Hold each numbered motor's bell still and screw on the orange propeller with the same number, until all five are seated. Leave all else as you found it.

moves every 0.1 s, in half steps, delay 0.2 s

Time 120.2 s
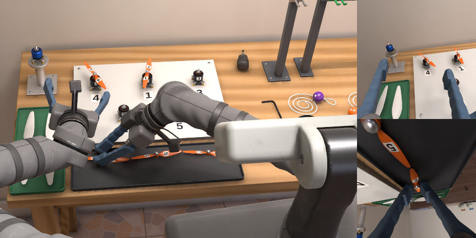C545 R464770481431572498502500400019e581722439 L451741508491529595596527501124e408688387

R500504500500500500491
R500504500500500500491
R500504500500500500491
hold
hold
R499502499500500500488
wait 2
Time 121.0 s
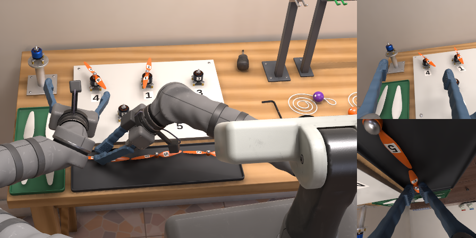C545 R464770481430572499502500400010e581722439 L451741508491529595596527501124e408688387

R499492499 L507500502
R500476500 L521500507
R515460513500506497500 L537500515
R543454536499516493500 L548500520
R573456560494530489500 L553500523
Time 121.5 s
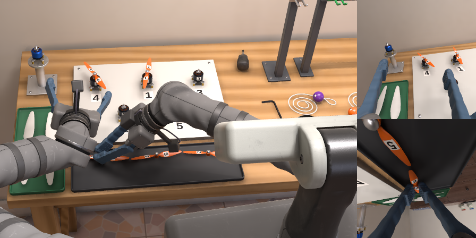C545 R464768481431572499502500400009e581722439 L452741509491528595596527501124e409688387

R597458582495540486500 L558500525
R609458595495548486500 L561502525
R618462603497552486500 L561502525
R622464610499558487500 L563502525
R623466615499562490500 L563500525
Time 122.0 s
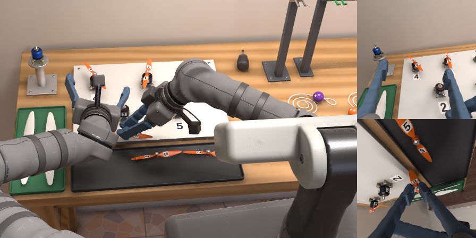C545 R481759495438577513477498403009e592716444 L464741514491529595596527501124e415690395

R622468619502564493500 L563502525e543508544
R622472622504564496500 L566504525e546508544
R620474623507564499500 L568506523e550510543
R619478622508562503500 L569506525
R616482619511560506500 L568506523
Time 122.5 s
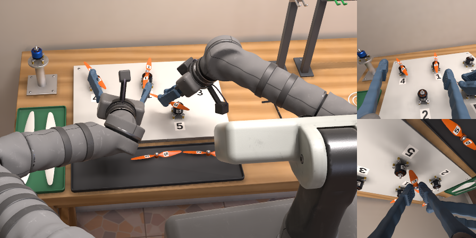C545 R506753519454581537438500421009e604710448 L477741519491529595596527501124e423693404

R613484616513556507500e528488503 L566508522
R603486609514552509500 L562506521
R594488599513546510500 L558506519
R574492576511534509500 L544504516
R543496544508520506500
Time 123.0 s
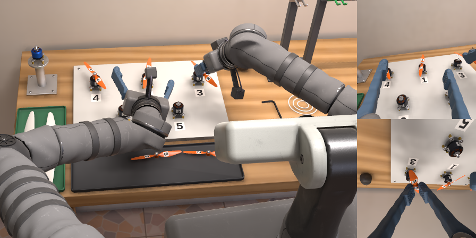C545 R529749543469575558412501452009e610707449 L491743524491529595596527501124e434695412

R520498520 L511500503
hold
hold
hold
hold
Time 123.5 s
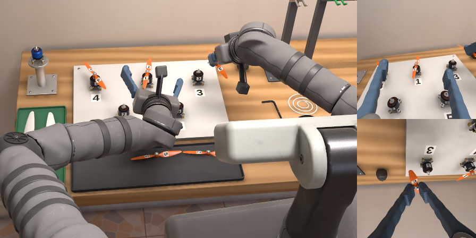C545 R536748551474572565407500463009e611707449 L495743525491529595596527501124e438697414

hold
R470510510
R443522519
R432532522
R442536520
R463528514
R480520508
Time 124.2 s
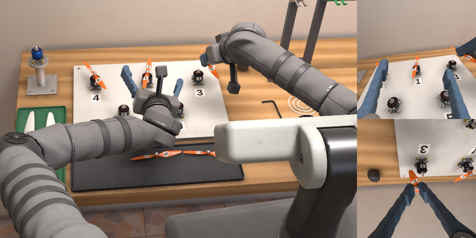C545 R529751553474572564407500463009e603706449 L495743525491529595596527501124e438697414

hold
hold
hold
hold
R499502499
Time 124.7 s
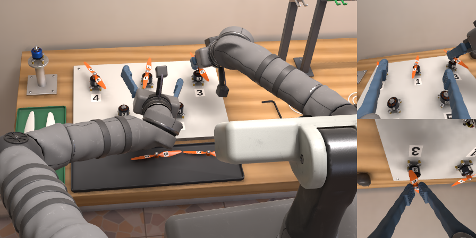C545 R525755555474572565407500463009e596706449 L495743525491529595596527501124e438697414

R499504499
R499508499
R500510500
R500510500
R499508499
R500508500
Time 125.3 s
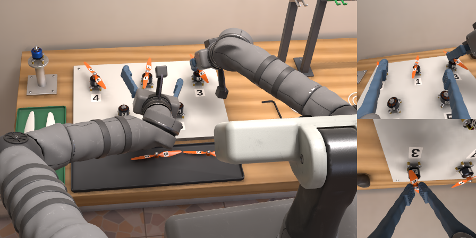C545 R525756555474572565407500463009e595707449 L495743525491528595596527501124e438697414

R501510499500504500500
R503510500497516500500
R501506501500530500500
R503502500500544500500
R503502500500548500500
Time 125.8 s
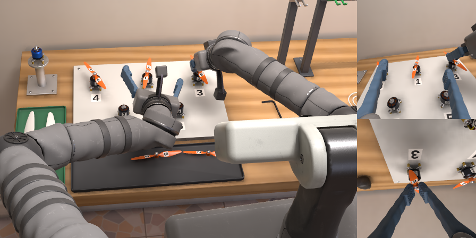C545 R525757555477572566405500467009e595707449 L495743525491529595596527501124e438697414

R503502500500538500500
hold
hold
hold
hold
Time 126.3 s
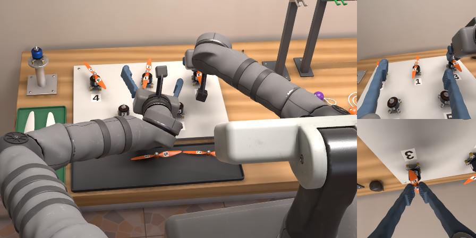C545 R525757555495572570400500492009e584706447 L495743525491529595596527501124e439697415

hold
R500502500499500501540
R500502500499500501540
R500502500500500500540
R499502499500500500540
R500500500500500500540
R500498500500500500540
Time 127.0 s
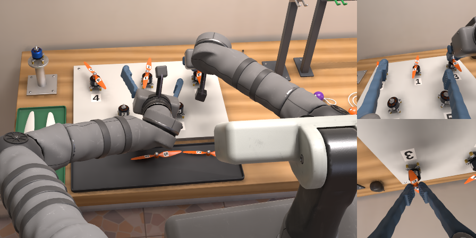C545 R525757555495572569400500493013e584705447 L495743525491528595596527501124e438697414

R500498500500500500540
R500500500500500500540
R500500500500500500534
hold
hold
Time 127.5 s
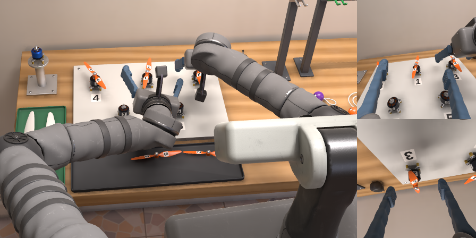C545 R525758555495572569400500493107e584706447 L495743525491529595596527501124e438697414

hold
R500490500 L501498501
R500472500e510484507 L504492504
R501462499504488507500 L507486507
R507468493511468520500 L508480509500502500500
R513484485521446530500 L511476511
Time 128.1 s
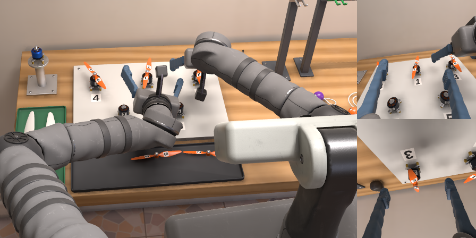C545 R525755555495572569400500492124e586704448 L495742525491529595596527501124e439696415

R516494476531430534500 L513476513500504500500
R517498469543422527500 L513478516
R517498463554418518500 L514480517
R520496461565420504500 L518484521500504500500
R522490459578428491500 L524490527
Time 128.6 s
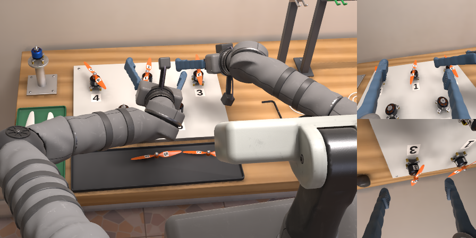C545 R527752551455554571413489452124e618713445 L497738528493529596596527499124e440693416

R526486461588438478500 L526498530500504500500
R527484459595450469500 L532506536
R523484461598462460500 L535512539500504500500
R519486465600474456500 L536518540
R519486473598486455500 L536520540500504500500
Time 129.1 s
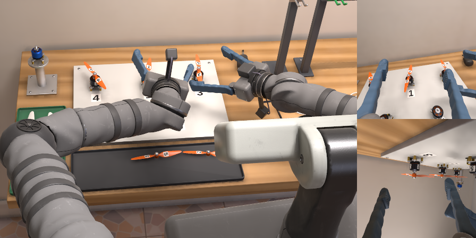C545 R532750544427524564445536425124e634711442 L503737534495529596596527497124e447693420

R524488485595496452500 L539520540
R526490492591502453500 L540520542500504500500e559506521
R524492496584508454500 L540522542e563506519
R520492500575510457500 L540522542501504499500
R516494502564510460500 L540522542
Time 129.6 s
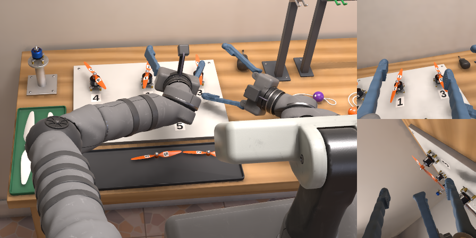C545 R536747539426504567473590465124e635728431 L511741543498529596596527494124e458695424

R504496510551508467500 L539522540500504500500
R490498518 L538520539
R471500534 L536518534
R451502550506502497500 L534516532500502500500
R448504553 L527512524
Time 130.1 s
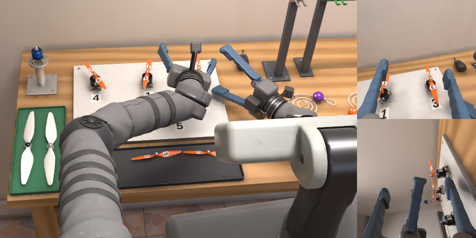C545 R537747540430495571495600502124e631735427 L518745550500528596596527492124e470697426

R461504538 L515508516
R481502518
hold
hold
hold
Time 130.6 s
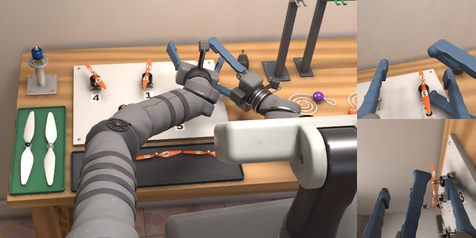C545 R529747548430494571496600505124e619732433 L523747555501528596596527491124e480699427

hold
R494498506 L491526503500498500500
R487496510 L480546500
L471542470500496500500
L463520436500496500500
L422502434500488500500
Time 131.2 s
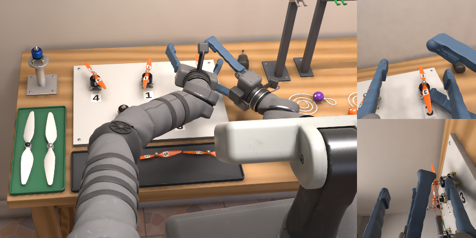C545 R529747549430495571496600504124e618732434 L522751555500528596596527492124e481701427

L372496457500476500500e396494482
L374496505500476500500
L415498550500482500500
L464500580500490500500
L490490582
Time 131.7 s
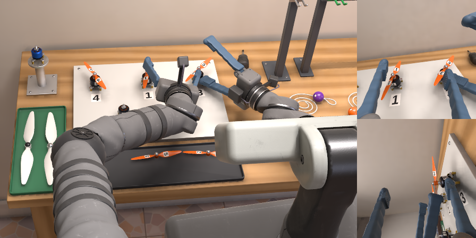C545 R528747549430497572498600503124e618731434 L505753547490528595596527502124e464702424

L498468552
L510452510500500500500
L533458457500506500500
L563474430500514500500
L609494463500522500500
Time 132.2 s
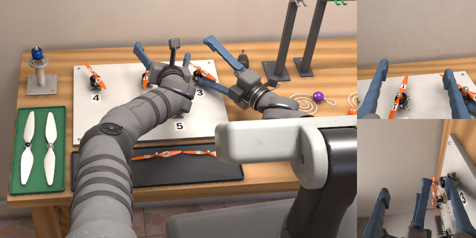C545 R528747549430497572498600503124e618731434 L501748558486528595596527506124e473699426

L633514510500526500500
L601540532
L542554518500508500500
L492542474500500500500e482518493
L467522437500496500500
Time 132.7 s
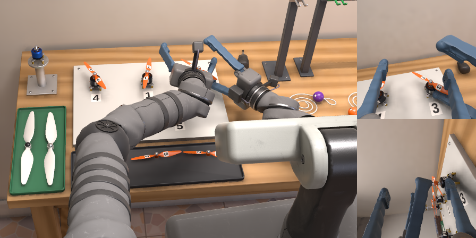C545 R529747549430496572498600503124e618731434 L521750555499529596596527493124e480702426

L419502437500488500500
L372498460500478500500
L375496510500476500500
L419498551
L469500580500490500500
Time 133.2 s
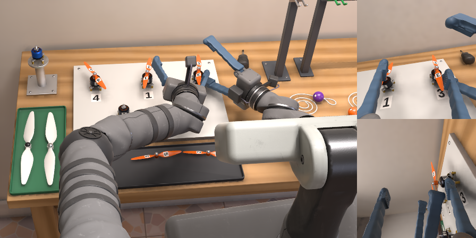C545 R528747549430497571498600503124e618731434 L510753546493529596596527499124e466703424

L491492579
L497468551
L507454510500500500500
L530458459500508500500e432468499
L560474430500514500500
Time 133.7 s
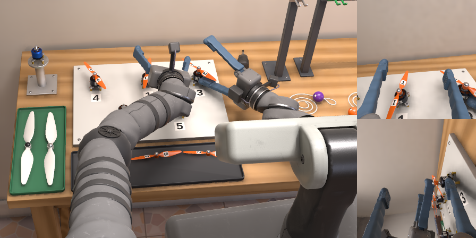C545 R528747549430497572498600503124e618731434 L500752558486529595596527506124e477702426

L605494459500522500500
L633514507500526500500
L604538532
L549554522500508500500
L496544479
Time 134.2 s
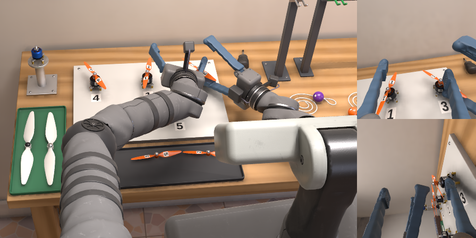C545 R528747549430497572498600503124e618731434 L515747552496528596596527496124e472699426

L470524440500498500500
L424502434500488500500e386498483
L373500456500478500500e394496480
L374498503500476500500
L413498548500482500500
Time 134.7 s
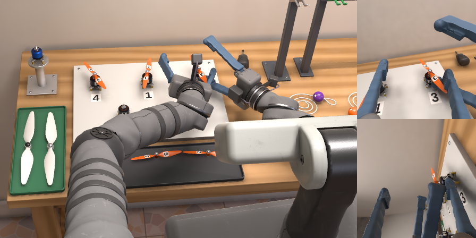C545 R528747549430497571498600503124e618731434 L516753548497529596596527495124e471703425

L465498579500490500500
L490492582500494500500
L496470554
L505454514500500500500
L529456464500506500500
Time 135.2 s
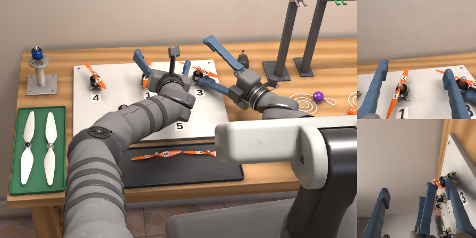C545 R528747549430497571498600503124e618731434 L501753556487528595596527506124e474703426

L555474430500514500500
L601492455500522500500
L633510505500526500500
L610534532
L555554525
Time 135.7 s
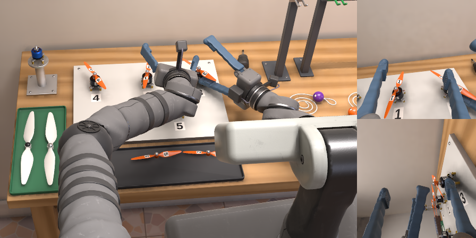C545 R528747549430497572498600503124e618731434 L511746552494528596596527498124e471700426

L497546483500500500500e499520493
L471526442
L430504434500490500500
L378500452500478500500
L373498498500476500500
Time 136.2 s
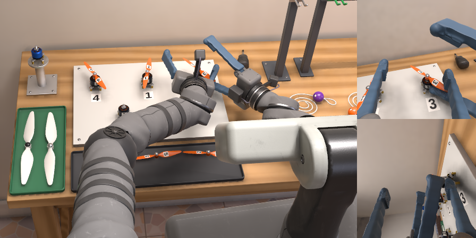C545 R528747549430497572498600503124e618731434 L519753552498528596596527494124e476703426

L410500543500482500500
L459500576500490500500
L489494583500494500500
L495474558
L504456518500500500500
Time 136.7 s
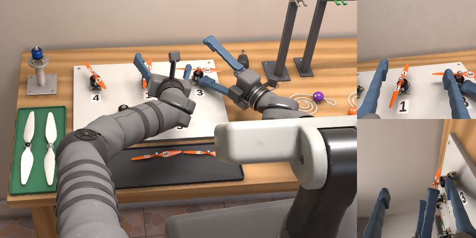C545 R528747549430497571498600503124e618731434 L501753554487528595596527505124e473703425

L526456469500506500500e441468502
L550468431500512500500
L597492450500520500500
L632510500500526500500
L614534531
